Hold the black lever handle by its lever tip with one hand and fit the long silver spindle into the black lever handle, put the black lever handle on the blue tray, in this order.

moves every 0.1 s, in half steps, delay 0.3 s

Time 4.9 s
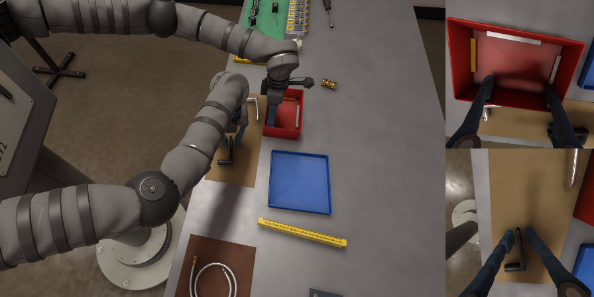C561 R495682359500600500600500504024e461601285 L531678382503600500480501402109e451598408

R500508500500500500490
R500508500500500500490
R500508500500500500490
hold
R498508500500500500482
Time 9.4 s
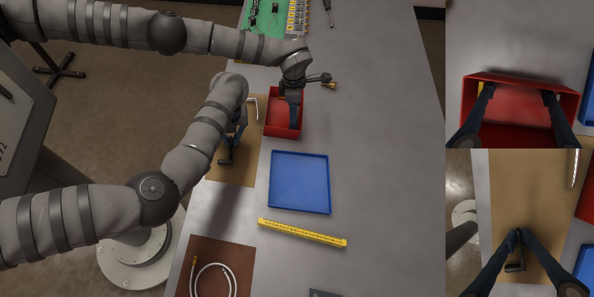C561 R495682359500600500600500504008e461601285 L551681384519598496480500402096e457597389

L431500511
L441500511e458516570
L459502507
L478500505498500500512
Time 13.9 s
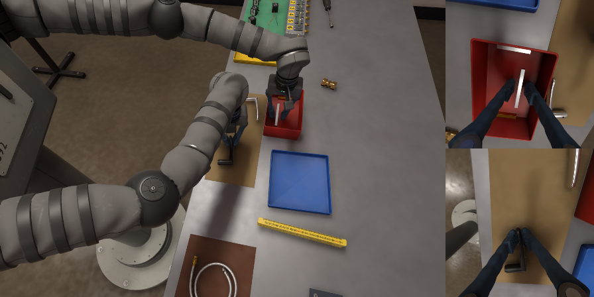C561 R495682359500600500600500504008e461601285 L536680383500600500402500519020e456593398

L500510500
hold
L500510500500500500490
L500510500500500500490
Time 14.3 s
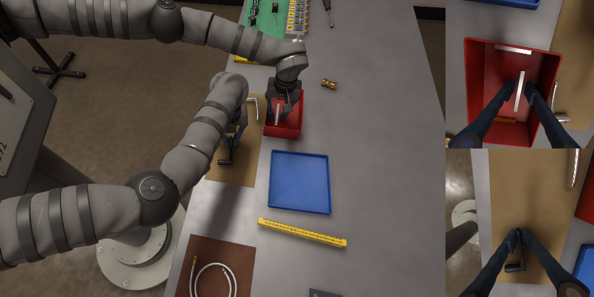C561 R495682359500600500600500504008e461601285 L536681383500600500402500519020e456594396

L500510500500500500490
hold
L498508502500500500494
L498508502500500500495
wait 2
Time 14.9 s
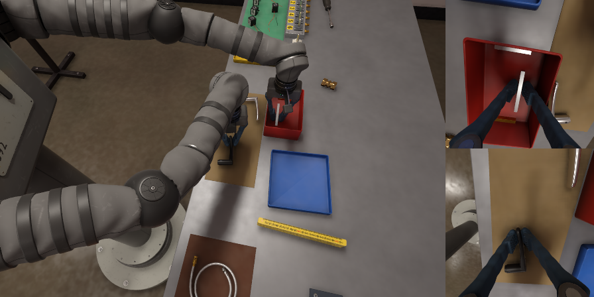C561 R495682359500600500600500504008e461601285 L536682383500600500402500519007e456594396

R502494498 L498498502
R502482498 L498480502
R502462500500502502500 L498450502
R500444500501506504500 L500414500e498460539
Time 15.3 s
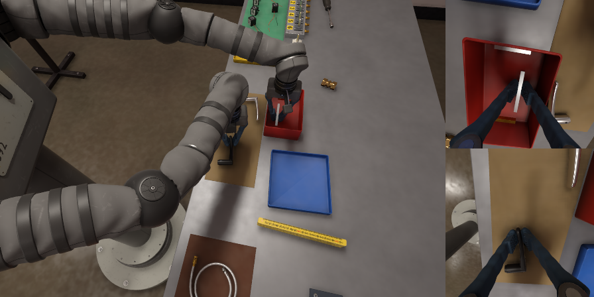C561 R495682359500600500600500504008e461601285 L536682383500600500402500519006e456595396

R504444499502516508500 L500400498498498500500
R507460494503526514500 L497404497494492501500
R509478492506534519500 L495424495490482502500
R508490490507538521500 L494448491484472501500
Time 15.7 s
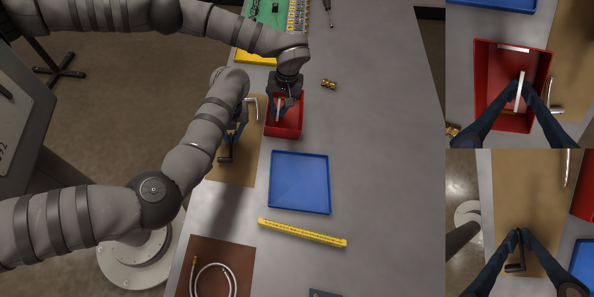C561 R495675359498600501600502501008e463598283 L536671383501600500402501519007e456589403

R508492490507540521500 L493466487482466502500
R509494492506540519500 L491476488480464502500
R509492492506540519500 L491480488478464503500
R509494492507540521500 L492480490478464501500
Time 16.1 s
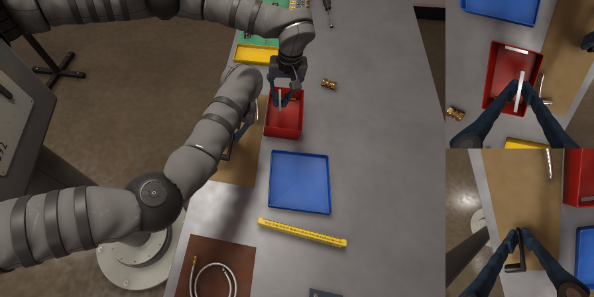C561 R496672358488599506597513480008e463597282 L535660382501600493400501506007e454585409

R510492492507540521500 L491478488478462501500
R510494492507540521500 L493478487480462500500
R510492492506540519500 L493478487480462500500
R510492492507540521500 L493478487478464501500
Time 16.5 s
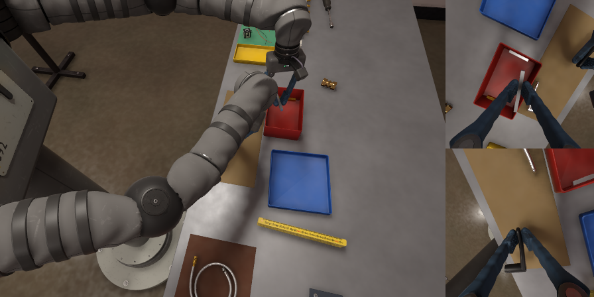C561 R497671356479597513589524461008e463598280 L534657380502598482401500487007e452586413

R510492492507540521500 L492478490478464501500
R509492494507540521500 L492480490478462501500
R510494492507540521500 L493478487478462501500
R510492492507538521500e497524476 L493478487478462501500
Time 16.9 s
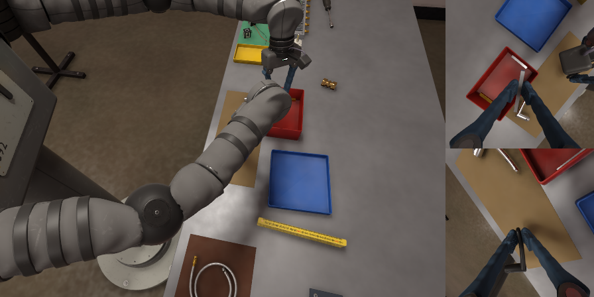C561 R500669355471593524571537441008e463600277 L532653378508595470407496463007e447589422

R511492494509538521500 L493478487478464501500e468530531
R511492494507540521500 L494478489480464500500e466532530
R512492491506540519500 L494478489480464500500
R510492492507540521500 L494478489480462500500
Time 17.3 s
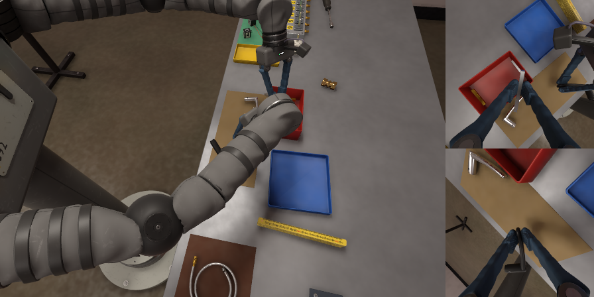C561 R501668354467588533553547429008e463603274 L531650376515591462416491446007e443592427

R511492494509540521500 L494478489478462501500
R511492494509540521500 L494478489478462501500
R513492493507540521500 L494478489478464501500
R512492491507540521500 L494478489478464501500
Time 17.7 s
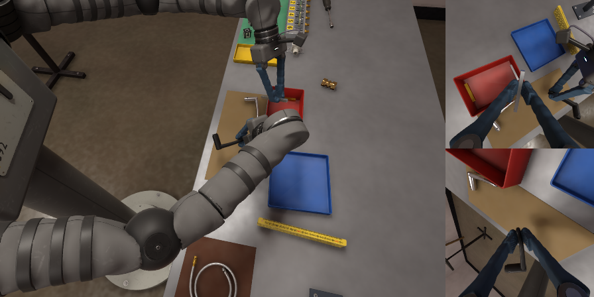C561 R503667352466582546526555421008e462608268 L530645374525586455432482429007e436598433

R512492491507540521500 L494478489478464501500
R512494491507540521500 L494478491478462501500
R513492493509540521500 L494478489480462500500
R513492493509540521500 L494478491480462500500
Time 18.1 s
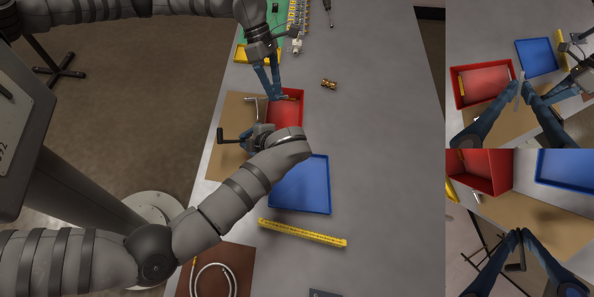C561 R505666351469577556503560420008e461612263 L529642372534580451447473420007e431601436

R513492493509538521500 L494478489480464500500
R512492491506538519500 L494478489478464501500
R512494491507540521500 L494478491478464501500
R512492491507540521500e467544479 L494478491478462501500
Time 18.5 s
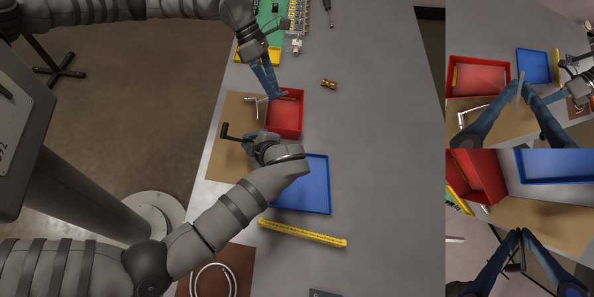C561 R507665350474571566477562425008e458618258 L528638371545574450466463414007e426605439

R514492491509540521500e465544481 L494478491480462500500
R514492491509540521500 L494478491480462500500
R512492491508538519500 L489482488482466500500
R511494494506536517500 L481492486484472499500
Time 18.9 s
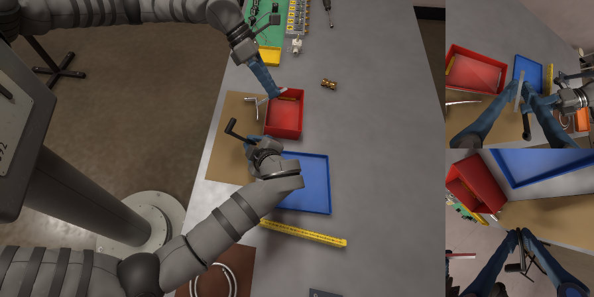C561 R510663348484565575451560437008e452626252 L527634369556568453488450414007e420611440

R509494494505528515500 L476502483488480501500
R507496496504520511500 L472512484
R505498497504512507500 L479512488
L486508493
